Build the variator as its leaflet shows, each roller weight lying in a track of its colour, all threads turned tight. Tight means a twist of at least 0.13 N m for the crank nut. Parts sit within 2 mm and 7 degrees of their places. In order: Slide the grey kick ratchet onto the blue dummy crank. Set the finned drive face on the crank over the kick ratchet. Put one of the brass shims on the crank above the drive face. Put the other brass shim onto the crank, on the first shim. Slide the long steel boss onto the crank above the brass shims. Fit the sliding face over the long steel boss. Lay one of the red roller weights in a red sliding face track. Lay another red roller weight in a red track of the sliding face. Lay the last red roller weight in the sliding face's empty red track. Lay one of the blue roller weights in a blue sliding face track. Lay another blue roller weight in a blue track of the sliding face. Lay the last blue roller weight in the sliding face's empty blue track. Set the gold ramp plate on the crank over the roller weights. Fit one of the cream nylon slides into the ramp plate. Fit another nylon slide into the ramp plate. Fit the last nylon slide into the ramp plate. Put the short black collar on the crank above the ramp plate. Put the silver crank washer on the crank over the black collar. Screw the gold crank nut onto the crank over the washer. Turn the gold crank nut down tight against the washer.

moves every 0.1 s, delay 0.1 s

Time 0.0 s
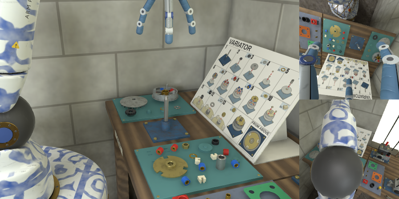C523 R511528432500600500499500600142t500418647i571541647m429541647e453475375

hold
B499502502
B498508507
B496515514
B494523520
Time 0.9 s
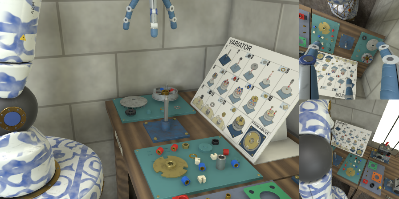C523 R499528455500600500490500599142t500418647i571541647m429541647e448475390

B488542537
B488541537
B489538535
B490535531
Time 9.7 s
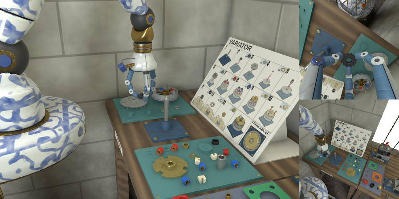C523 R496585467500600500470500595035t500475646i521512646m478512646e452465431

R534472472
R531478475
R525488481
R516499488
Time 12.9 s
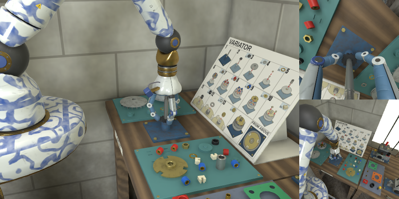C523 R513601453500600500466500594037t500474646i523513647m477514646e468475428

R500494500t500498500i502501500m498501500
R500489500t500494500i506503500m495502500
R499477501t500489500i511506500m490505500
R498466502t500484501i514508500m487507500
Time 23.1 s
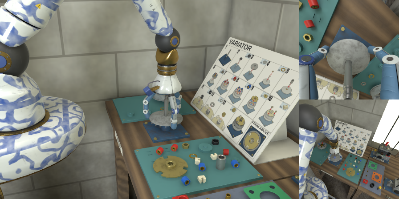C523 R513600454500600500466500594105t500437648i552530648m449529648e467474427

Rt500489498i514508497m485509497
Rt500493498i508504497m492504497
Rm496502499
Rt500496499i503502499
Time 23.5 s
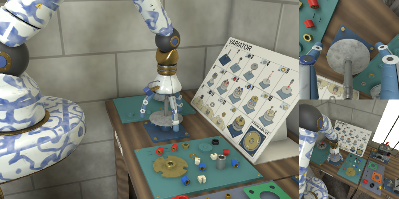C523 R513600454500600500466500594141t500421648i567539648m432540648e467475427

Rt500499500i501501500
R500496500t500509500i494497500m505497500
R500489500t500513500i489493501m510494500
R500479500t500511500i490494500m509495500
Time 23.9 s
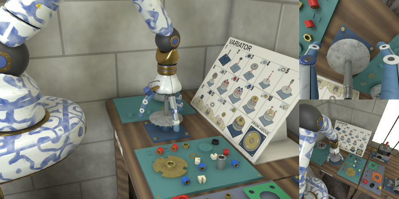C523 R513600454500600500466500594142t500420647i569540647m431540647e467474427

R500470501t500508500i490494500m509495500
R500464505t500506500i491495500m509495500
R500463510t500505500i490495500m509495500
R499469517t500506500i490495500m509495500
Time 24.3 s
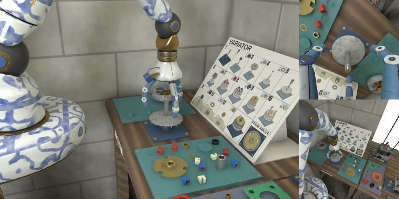C523 R513588455501600500466500594115t500433647i556532647m443533647e461469425

R499479526t500507500i490494500m509495500e492498511
R499492532t500508500i490494500m509495500
R499504535t500508499i490494498m509495499
R499514535t500508499i490494493m509494497
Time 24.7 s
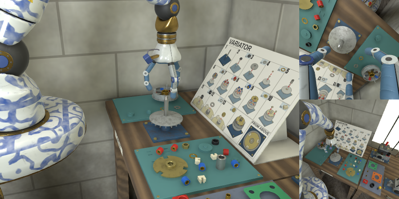C523 R512579465500600500466500594092t500442647i544525647m454527647e457468428

R499520534t500508500i490494490m510494493
R500524531t500508500i489494488m510494489
R500528527t500511495i490494492m511494489
R499531521t500512491i491495496m510494493
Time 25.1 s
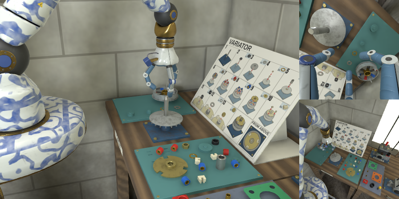C523 R512586479500600499466501594065t500452647i530517637m467519640e462474437

R499534515t500511489i498499499m508495497
R500532510t500512491i497498500m502499499
R500525505t500509495i498499500m503498499
R500515502t500507498
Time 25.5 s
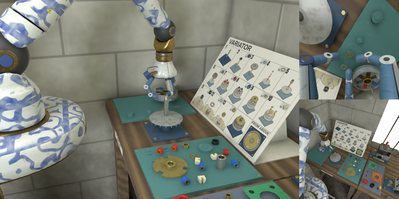C523 R512601487500600499466501594042t500467635i523513633m477513633e468483445

Rt500502501i499499499m502499499
R500501500t500497502i494496497m507497497
Rt500494501i500499500m501500500
Rt500502499i501501501
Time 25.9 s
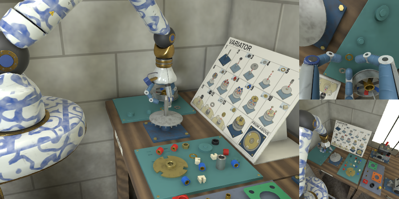C523 R512605487500600500466500594034t500472634i520511632m480512632e469485446

Rt500505498
hold
hold
R500506500m499500500
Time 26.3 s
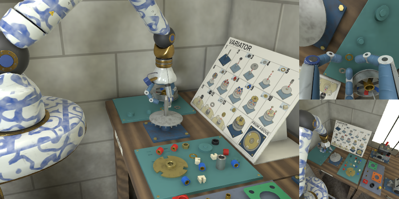C523 R512605487500600500466500594033t500474633i521512633m480512632e469485446

R500512500
R500513500
R500509500
R500505500
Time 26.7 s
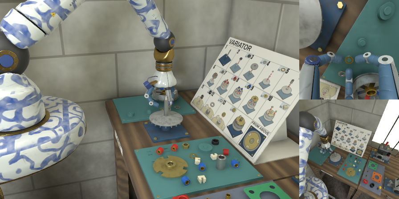C523 R512608487500600500466500594033t500475633i521512633m479512632e470487447

hold
hold
hold
Rt500505500i496497500m504498500
hold
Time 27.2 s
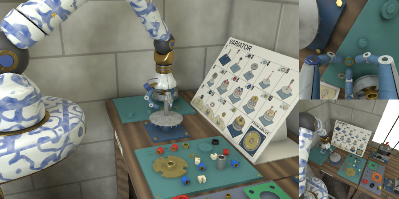C523 R512610487501600500466500594033t500475633i521512633m479512632e471488447

Rt500505500i495497500m504498500
Rt500504500i495497500m504498500
Rt500503500i495498500m504498500
Rt500503500i495497500m504498500
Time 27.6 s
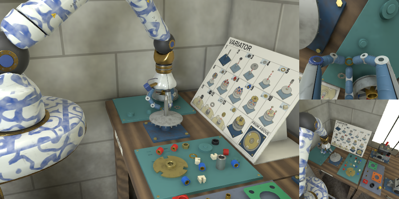C523 R512610487501600500466500594020t500482633i515508633m484509633e471488447

Rt500504500i495497500m504497500
Rt500499500i500500499m504497500
Rt500501498i497498497m502499498
Rt500503497i495497496m504498496
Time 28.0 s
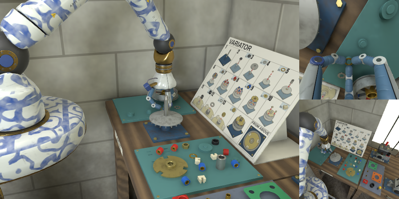C523 R512609487501600500466500594016t500483634i513508634m486508634e471488447

Rt500502499i496497498m502500498
Rt500502499
R500498499i496497498
R500494499m502498498
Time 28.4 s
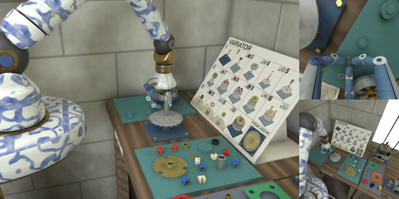C523 R512610487501600500466500594016t500483633i513508633m487508632e471488447

R500488499
R500480500
R500470498i497497497
R500458493
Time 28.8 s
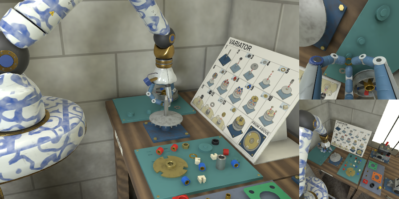C523 R512605487501600500466500594016t500482633i512508633m486508632e469485446

R500452485
R500453475t500503498i497496497m503499498
R501461466t500504498m504499498
R501472456i496496497m504498498
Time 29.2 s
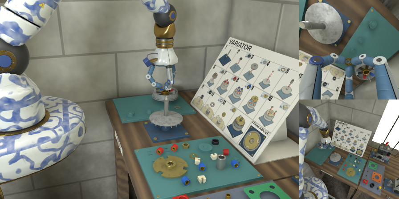C523 R512586481501600500466500594016t500482633i512508633m486508632e462474437

R502484451
R502494451
R502500460i497496497m503498498
R501502472t500503498i497496498m503499498
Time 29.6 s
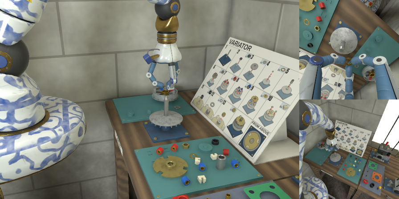C523 R513578459501600501466500594016t500482633i513508633m487508632e457467426

R500502484
Rm502499498
hold
hold
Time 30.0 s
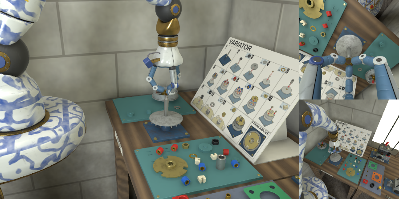C523 R513579453500600500466500594016t500482633i513507633m487508632e456465422

hold
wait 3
R500505500
R500510501
R500514501
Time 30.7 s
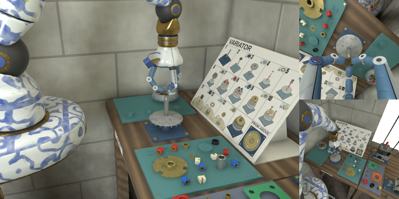C523 R513579454500600500466500594016t500482633i513507633m487508632e457466423

R499517501
R499522500
R500527500
R500529500
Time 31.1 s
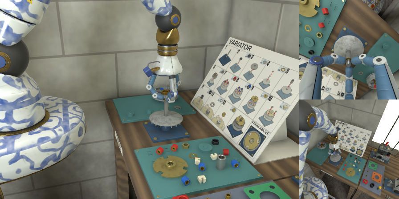C523 R513585454500600500466500594016t500483633i513507633m487508632e460469424

R500527500e513512510
R500519500
R500511500
hold
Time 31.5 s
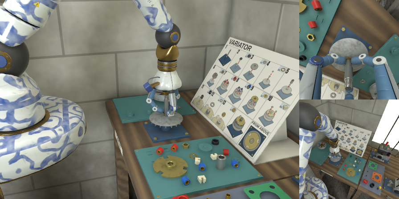C523 R512597454500600500466500594015t500483632i513507633m488507631e466473428

hold
hold
Rt500501499i498498499
R501499500t500501500i499500500
Rt500499500i501501500m499501500
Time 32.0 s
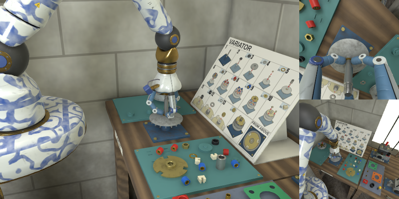C523 R512599454500600500466500594015t500483632i513507633m488507631e466474428

R500498500t500498500i502501500m498501500
R500494500t500497500m497502500
R500490499500499500500t500496500i503502500m497502501
R502489494500498500500t500494500i507504499m493504501
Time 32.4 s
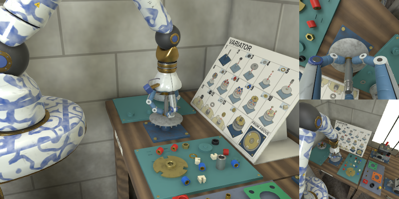C523 R513598454500600500466500594018t500481633i514508633m487508630e466473427

R506491487500495500500t500496500m494503501
R511498476500491500500m495503501
R515505466500488500500
R518510459500486500500
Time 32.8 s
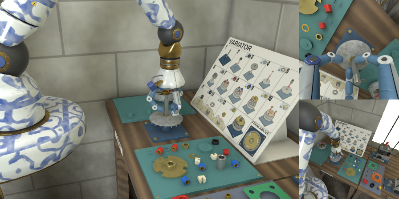C523 R515595448500600500459500591031t500476633i521512633m481511632e465472423

R520512456500485500500
R520513455499485500500
R519513456499485500500
R518513459500485500500
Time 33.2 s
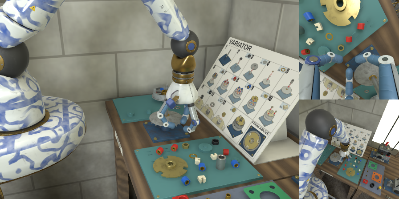C523 R523600430500600500440500580033t500476633i521512633m480512632e472476412

R516513464500486499500
R511512475500489499500
R505510487500493499500
R502506495499497500500
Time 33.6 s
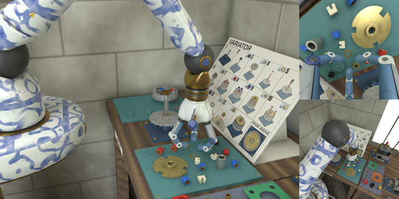C523 R530605415500600500425500566033t500476633i521512633m479512632e477481402

R501502499499499500500
hold
hold
hold
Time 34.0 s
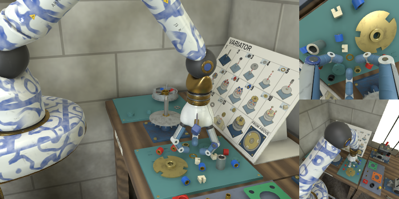C523 R530607414500600499423500564033t500476633i521512633m479512632e478483402

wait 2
R499506500t500502499i498499499m501499500
R498511500t500504499i495498498m504498499
R499512500t500502500i499500500m500499500
R499510500t500503499i497498498m503498498
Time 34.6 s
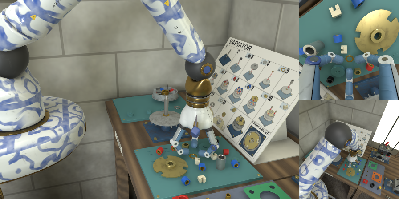C523 R530609414500600499423500564031t500477632i520512632m480512632e479484402

R500506500t500499501i501500501m499500501
hold
hold
hold
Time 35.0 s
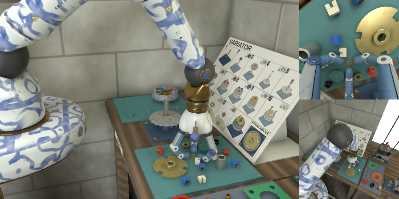C523 R530612414500600499423500564027t500479632i518510631m482511632e481485402

Rt500505500i496498500m504498500
hold
Rt500505500i496498500m504498500
Rt500504500i496498500m504498500
Rt500503500i496498500m504498500
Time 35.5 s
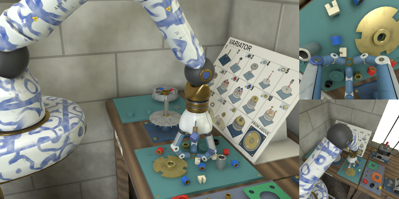C523 R530612414500600499423500564020t500483632i516509632m484509632e481485402

Rt500504500i496498500m504498500
Rt500501499i498499498m502499498
Rt500502497i495497496m505497496
hold
